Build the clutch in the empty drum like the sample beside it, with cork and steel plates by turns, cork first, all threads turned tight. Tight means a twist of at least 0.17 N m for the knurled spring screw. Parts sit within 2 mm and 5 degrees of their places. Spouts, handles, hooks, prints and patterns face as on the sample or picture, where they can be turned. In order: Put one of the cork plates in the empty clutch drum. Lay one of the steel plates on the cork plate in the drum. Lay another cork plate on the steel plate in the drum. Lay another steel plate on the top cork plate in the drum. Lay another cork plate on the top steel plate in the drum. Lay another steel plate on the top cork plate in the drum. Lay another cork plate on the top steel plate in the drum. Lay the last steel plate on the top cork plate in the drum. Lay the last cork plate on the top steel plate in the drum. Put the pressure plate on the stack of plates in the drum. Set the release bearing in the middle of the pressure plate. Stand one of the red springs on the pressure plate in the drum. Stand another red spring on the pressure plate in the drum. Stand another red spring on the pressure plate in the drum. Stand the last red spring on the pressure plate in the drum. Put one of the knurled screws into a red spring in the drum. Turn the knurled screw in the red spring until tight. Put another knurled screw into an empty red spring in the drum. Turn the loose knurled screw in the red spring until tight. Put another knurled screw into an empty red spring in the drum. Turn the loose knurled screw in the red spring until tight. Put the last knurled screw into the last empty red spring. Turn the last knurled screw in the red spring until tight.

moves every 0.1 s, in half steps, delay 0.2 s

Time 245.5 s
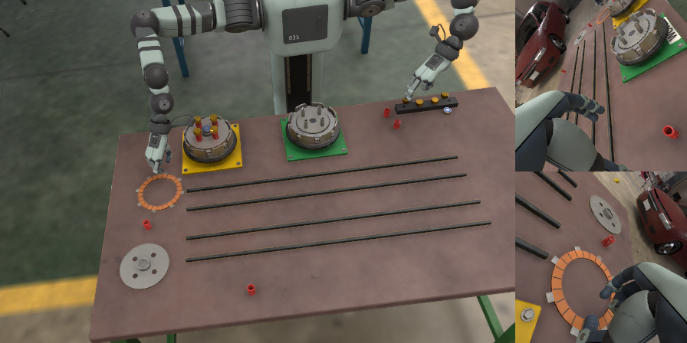C551 R410750459500600501463501407014t514521591i514558592m505537562r492534556e400682545 L601720493499600500583501555075t513505604i520417605m505417605r492466555e644671568

hold
hold
hold
R502500502
R502504504
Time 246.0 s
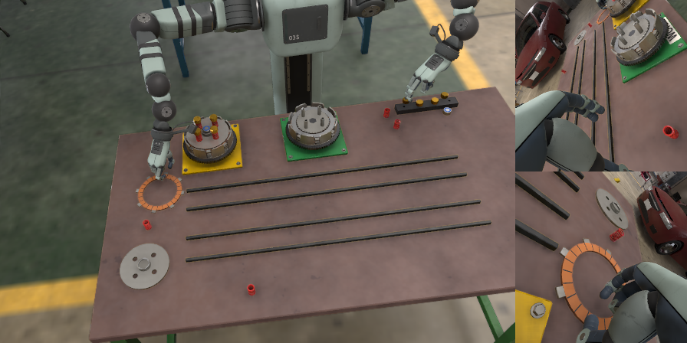C551 R410755459500600500463500407014t514521591i514558592m505537562r492534556e400683544 L601720493499600500583501555075t513505604i520417605m505417605r492466555e644671568

R500508504
R500508502
R500508502
R500508502
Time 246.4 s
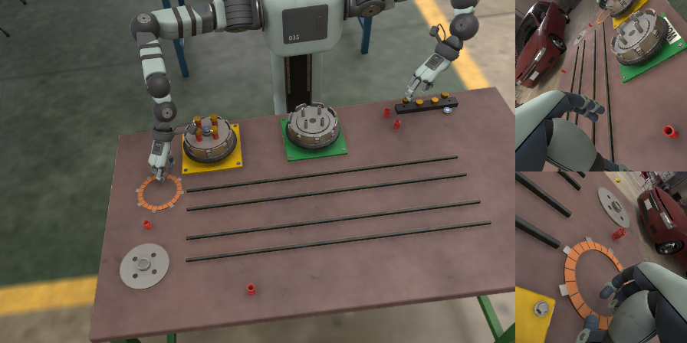C551 R410757459500600500463500407014t514521591i514558592m505537562r492534556e400684544 L601720493499600500583501555075t513505604i520417605m505417605r492466555e644671568

R500510504
R500510502
R500508502
R500508502
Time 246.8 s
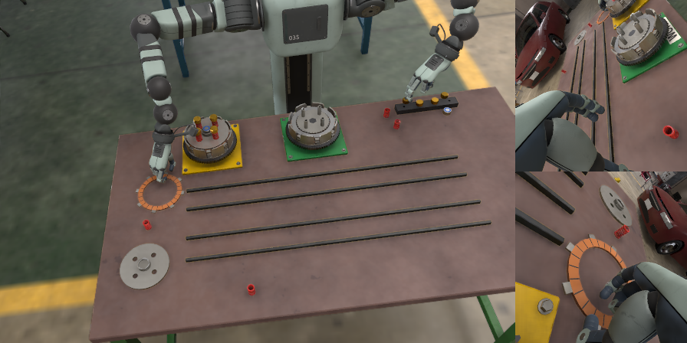C551 R410759459500600500463500407014t514521591i514558592m505537562r492534556e400684544 L601720493499600500583501555075t513505604i520417605m505417605r492466555e644671568

R500508502
R500510504
R500512504
R498514504
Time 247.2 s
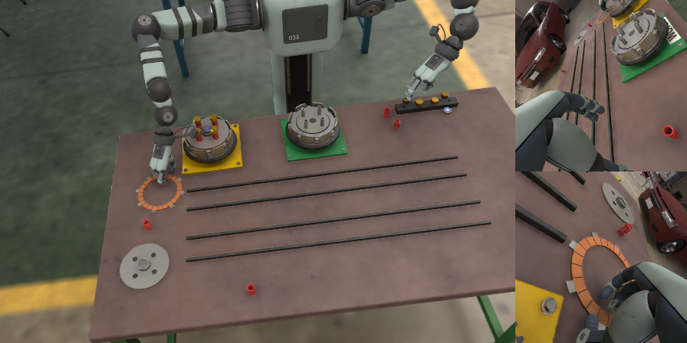C551 R410761459501600501463501407014t514521591i514558592m505537562r492534556e401684543 L601720493499600500583501555075t513505604i520417605m505417605r492466555e644671568

R498516504
R500498502500500500500
R500496504498500504500
hold
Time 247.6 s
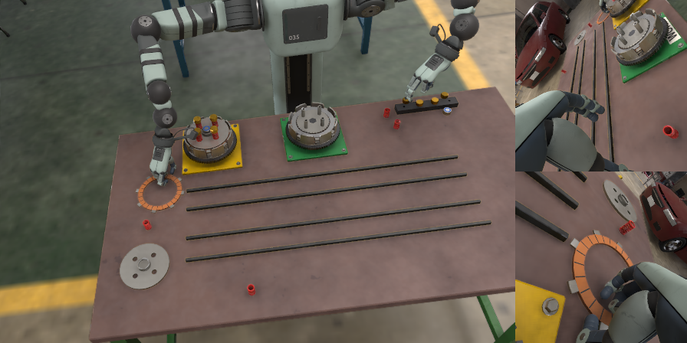C551 R410762459503600502463503407014t514521591i514558591m505537562r492534556e401684542 L601720493499600500583501555075t513505604i520417605m505417605r492466555e644671568

R500498504
R502498504
hold
Rt500501500i500499500
R502498504496498504500t500505500i500496500
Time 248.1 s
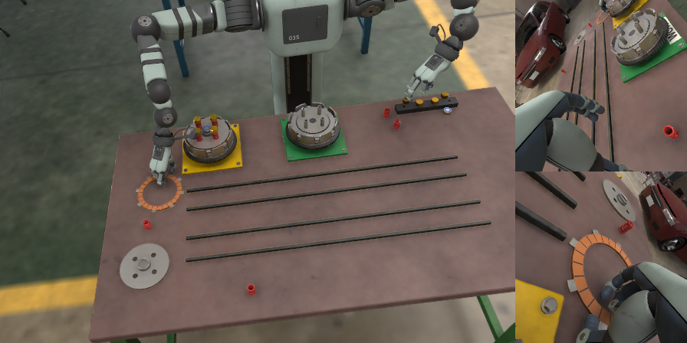C551 R410762459502600502462502407014t514521591i514558592m505537562r492534556e401684542 L601720493499600500583501555075t513505604i520417605m505417605r492466555e644671568

Ri500495500
Ri500495500
Ri500495500
Rt500501500i500495500
Rt500502500i501495500
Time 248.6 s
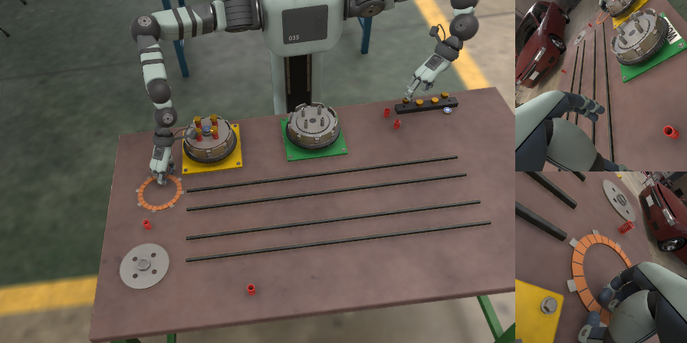C551 R410761459501600501462502407007t514525591i515554592m505537562r492534556e401684543 L601720492499600500583501555075t513505604i520417605m505417605r492466555e644671568

Rt500503500i501495500
Ri501495500
Rt500501498i500497498
R502504504t501505496i501494495m500500498r500500497
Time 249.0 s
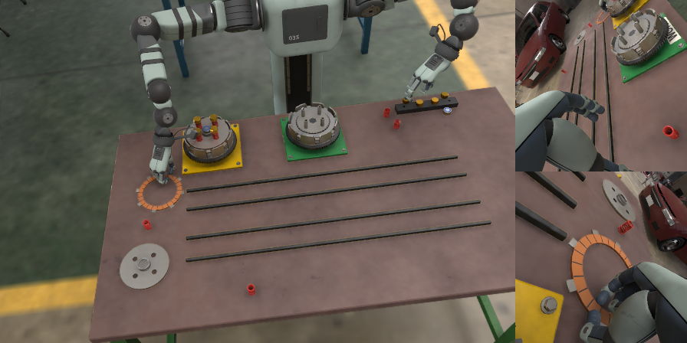C551 R410761459501600501462502407003t514527591i515549592m505537562r492534556e401684542 L601720493499600500583501555075t513505604i520417605m505417605r492466555e644671568

Rt502510494i502491493m500500497
R500506504i502492495
Rt501511495i502490495m500500497r500500498
R500506504i501490495r500500498
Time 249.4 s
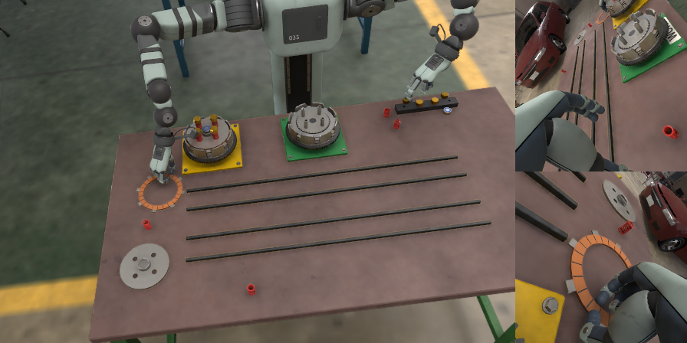C551 R410761459502600501462502407003t515526590i517548592m506537559r492534553e401684542 L601720493499600500583501555075t513505604i520417605m505417605r492466555e644671568

Rm500500497r500500498
hold
Ri497490494m500500498r500500498
Rm500500498
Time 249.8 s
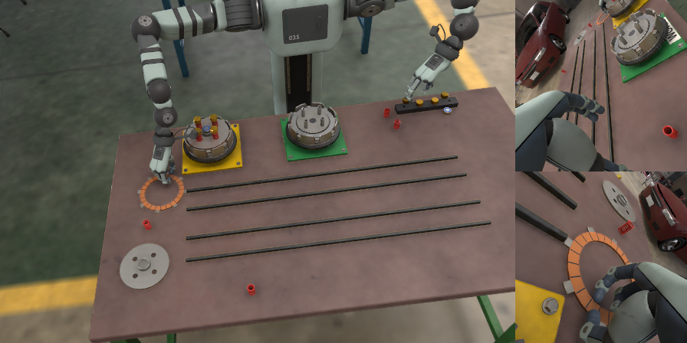C551 R410761459502600501462502407003t515526591i520547592m506537557r492534551e401684542 L601720493499600500583501555075t513505604i520417605m505417605r492466555e644671568

hold
Rt503511495m500500498r500501498
R500498502500500500500
R500498504502498502500
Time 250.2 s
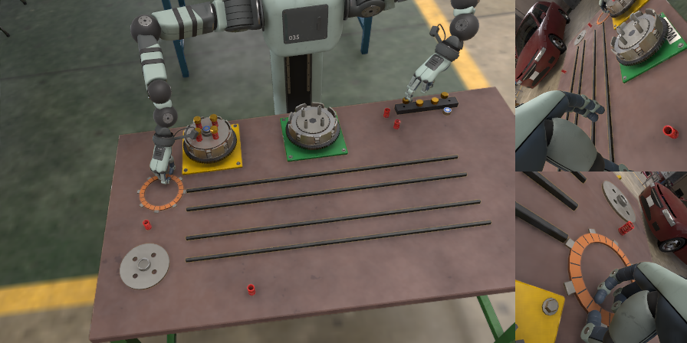C551 R410761459502600501462502407003t514526591i518547592m506537554r492534549e401684542 L601720493499600500583501555075t513505604i520417605m505417605r492466555e644671568

R498496504502496506500
R498488506508498504500m500501499r500501499
R500478502514500497500
R500472498516500493500
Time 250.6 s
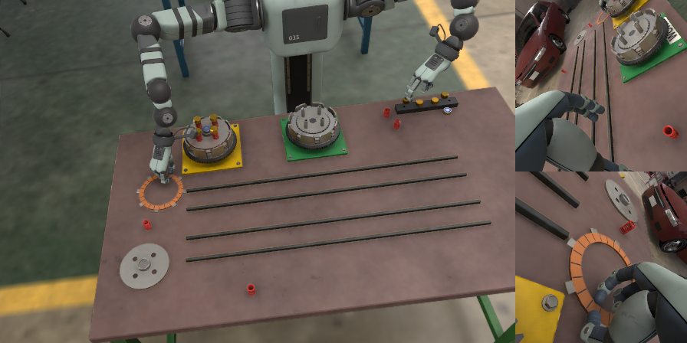C551 R410761460501600504464504407003t514526591i518547592m506537553r492535547e401683542 L601720493499600500583501555075t513505604i520417605m505417605r492466555e644671568

R500472496518500495500
R507478488514508495500
R515486479508520496500
R525494471502526498500
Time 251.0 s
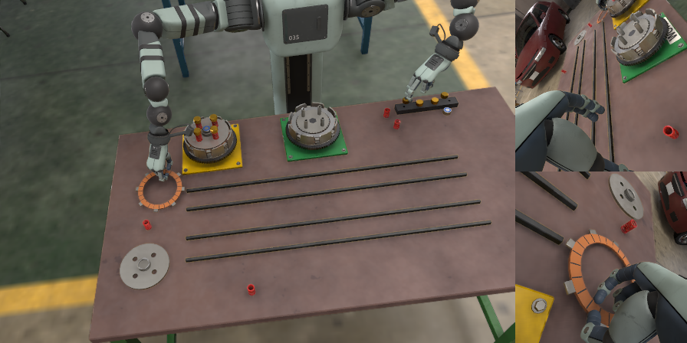C551 R410756459505599516463517408003t514526591i518547592m506538552r492536547e404678537 L601720493499600500583501555075t513505604i520417605m505417605r492466555e644671568

R536496465500526500500t504511495
R544498464500520500500
R548498464498512500500
R543500472498500500500
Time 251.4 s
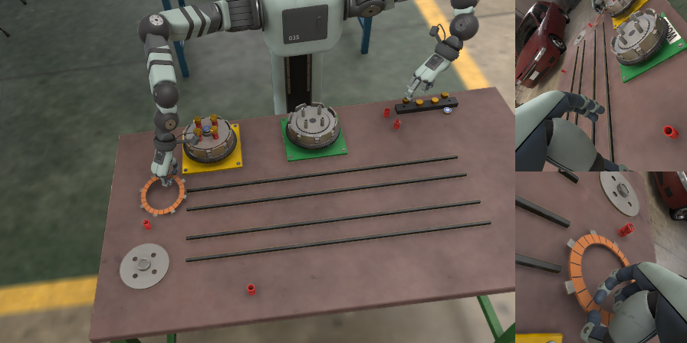C551 R416755452510598518448520417003t515526591i518547592m506538552r492536547e412674527 L601720493499600500583501555075t513505604i520417605m505417605r492466555e644671568

R537498482500486500500
R526498491500476500500
R518498495500474500500
R514500499500474500500
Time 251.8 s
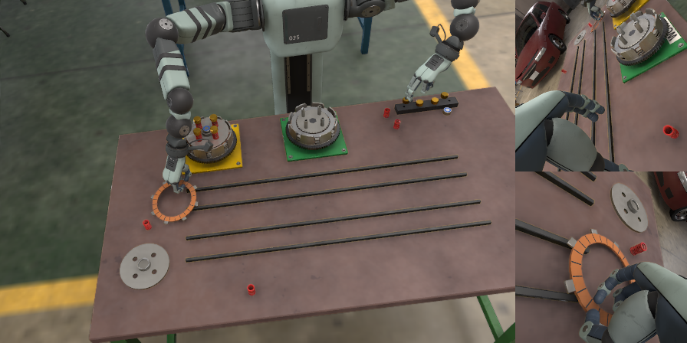C551 R425755446509598518451520415003t516526591i518547592m506538552r492536547e419673519 L601720493499600500583501555075t513505604i520417605m505417605r492466555e644671568

R514500499500472500500
R514498499500472500500
R514498497500474500500
R516500497500474500500
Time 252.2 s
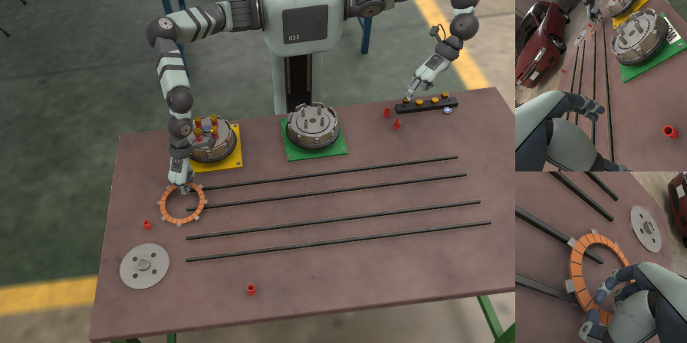C551 R429755446505598519469520407003t516526591i518547592m506538552r492536547e419673520 L601720493499600500583501555075t513505604i520417605m505417605r492466555e644671568

R520500499500474500500
R526498501502474500500
R532498501502474500500
R538500504500476500500e506504492
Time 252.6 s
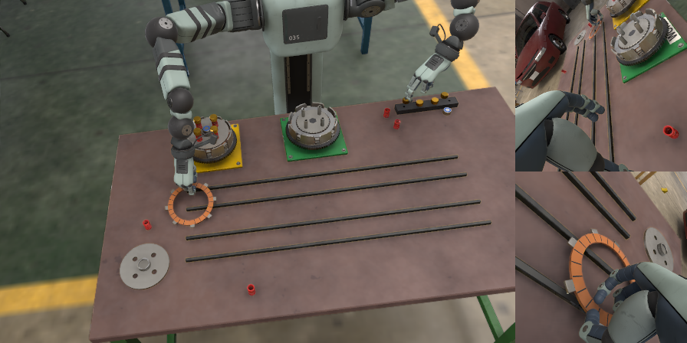C551 R433755445501598520488520403003t516526591i518547592m506538552r492536547e419673520 L601720493499600500583501555075t513505604i520417605m505417605r492466555e644671568

R540500504500480500500e506504492
R534500505500484500500
R528500505500488500500
R518506505490492500500
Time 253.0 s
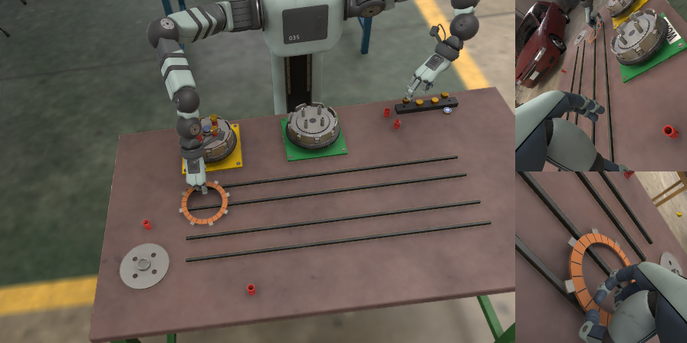C551 R441755445497598521505521402003t516526591i518547592m506538552r492536547e420673519 L601720493499600500583501555075t513505604i520417605m505417605r492466555e644671568

R506512506478496497500
R498518508472500497500t504511494
R498518508472500497500
R500512504480500497500
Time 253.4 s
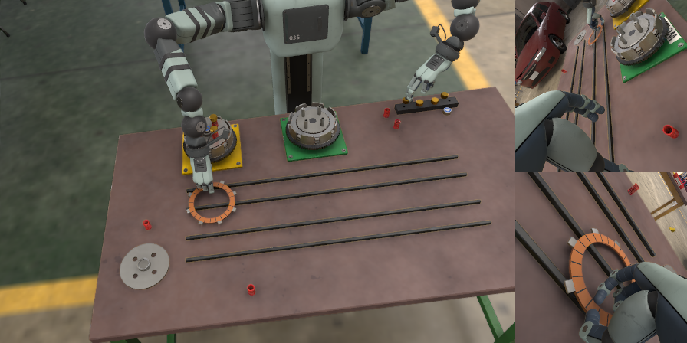C551 R444757445497599510510510401004t516526591i518547592m506538552r492536547e418674521 L601720493499600500583501555075t513505604i520417605m505417605r492466555e644671568

R500506504
R500506502
hold
R500500500500500500500
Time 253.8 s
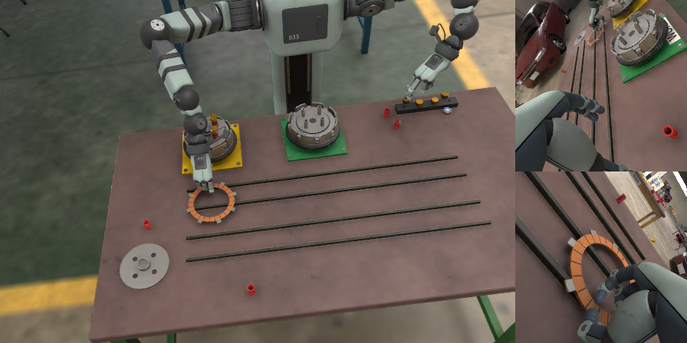C551 R444759446498600498510498400004t517526591i518547592m506538552r492536547e412677525 L601720493499600499583501555075t513505604i520417605m505417605r492466555e644671568

hold
hold
hold
hold
R500498502
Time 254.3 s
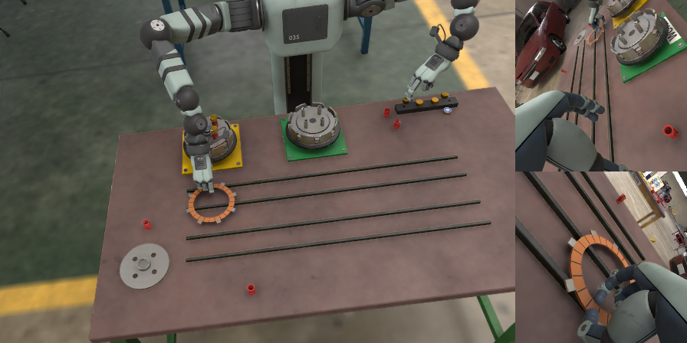C551 R444759445498600498510498400004t517526591i518547592m506538552r492536547e412677525 L601720493499600500583501555075t513505604i520417605m505417605r492466555e644671568

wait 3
Rt502510496
Rt501504499i500496498
Rt500499500i500501500
hold
hold
Rt499497500i499505500m500499502r500499502
Rt498494501i499508500m500499505r500499504
Rt497493501i498509500r500499505
Rt498496500m500500505r500499505
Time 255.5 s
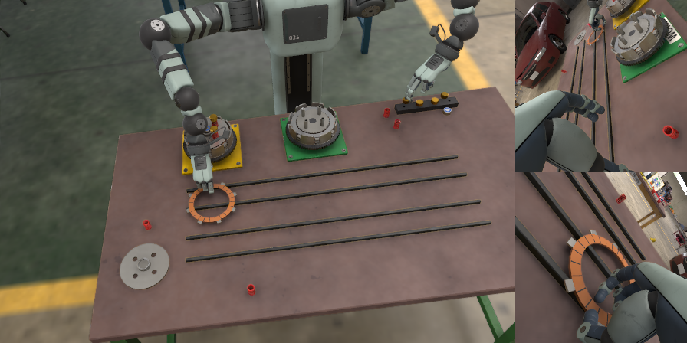C551 R444759445498600498510498400007t517524591i518551592m506537554r492535548e412677525 L601720493499600500583501555075t513505604i520417605m505417605r492466555e644671568

Rt499500499i498503499m500500505r500499504
Ri498501499m500500504r500499503
Rm500500503r500500502
Rt500501500
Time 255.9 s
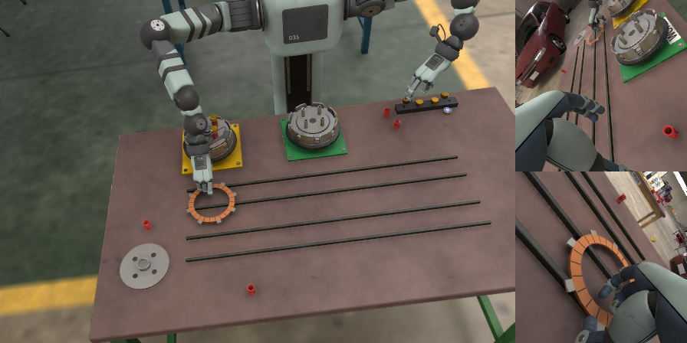C551 R444759445498600498510498400015t514520591i515558592m506537560r492534554e412677525 L601720493499600500583501555075t513505604i520417605m505417605r492466555e644671568

hold
hold
R500480502500498500500t500498500i500502500
R500462500502492500500
R500464494500480502500
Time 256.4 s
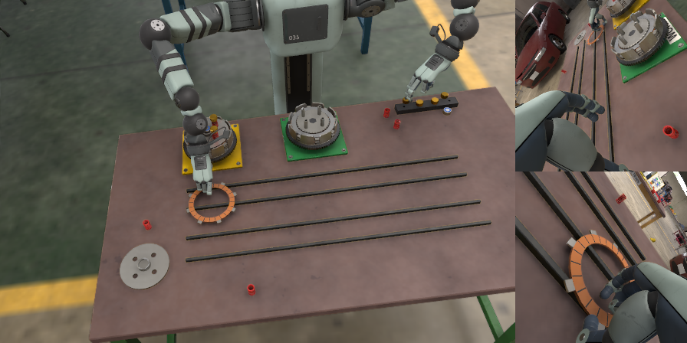C551 R444758445498600498510498400014t514521591i514558591m506537562r492534555e412677525 L601720493499600500583501555075t513505604i520417605m505417605r492466555e644671568

R503478486498470504500
R500490490500478502500
hold
hold
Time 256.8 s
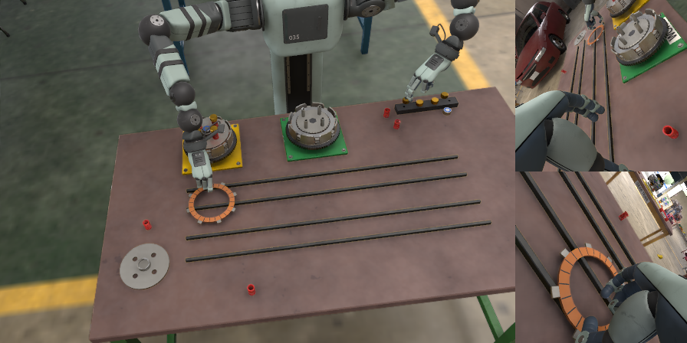C551 R444752443497600497525498403017t514519591i514560591m506537562r492534555e412675526 L601720493499600500583501555075t513505604i520417605m505417605r492466555e644671568

R500498502
hold
Rt500498503i500503505m499500504
Rt500491510i500512512m499504519
Rt500480513i501522512m499523536
Rt501475509i505523507m499543536
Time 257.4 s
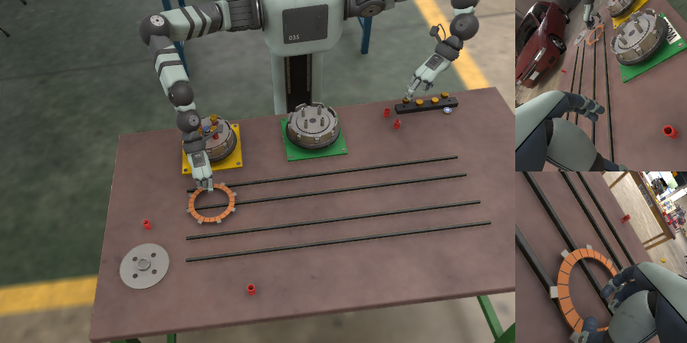C551 R444752443497600498526499404018t514518591i514561593m505537563r492534555e413674526 L601720493499600500583501555075t513505604i520417605m505417605r492466555e644671568

Rt499481503i505512502m500543522
Rt498490499i504503500m502531506
Ri502502500m502515500
Rm501507499
